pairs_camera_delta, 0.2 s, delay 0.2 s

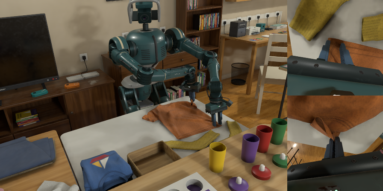R 317 24 1550, 20 85 49, -82 -13 56, 3. L 404 152 1319, 14 95 29, -91 23 -35, 27. Base. Camera 1496, -6 -90 -42

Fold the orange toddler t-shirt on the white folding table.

R: position x=+0 y=+0 z=+0 grip=+2 | L: position x=-4 y=+5 z=+0 grip=-12 | base forward=+0 left=+0 turn_left=+0.0
